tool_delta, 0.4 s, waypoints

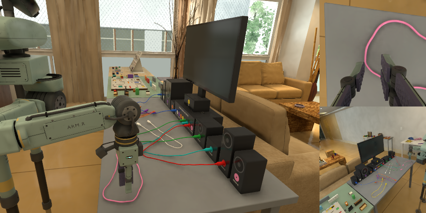R -86 425 505, 0 100 0, -35 0 94, 26. Base. Camera 487, 1 32 95, 100 -4 0

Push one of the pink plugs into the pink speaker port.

R483547490499498445500 B500500500
